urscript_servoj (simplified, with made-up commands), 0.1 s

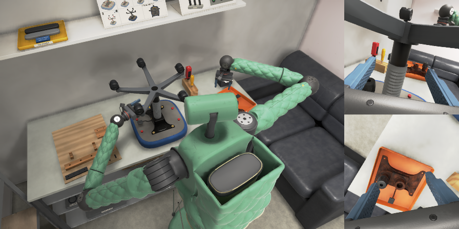R joints 89 91 -83 130 -86 94 -92, 514 -506 1122, 0 0 -100, 76 64 0, 82. L joints 32 42 -40 115 126 -35 -65, 693 37 1094, 14 -99 7, -99 -14 0, 88. Torso joints 739. Base. Camera -407 455 2251, 58 -34 -74, -53 -85 -3
right: servoj([1.5534, 1.5953, -1.4517, 2.2642, -1.5086, 1.6480, -1.5997])
right: rq_move(66)
left: servoj([0.5664, 0.7373, -0.7046, 2.0080, 2.2064, -0.6069, -1.1404])
left: rq_move(50)
set_torso([0.739])
set_base([0.000, 0.000, 0.0000])

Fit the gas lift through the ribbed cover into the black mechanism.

halt
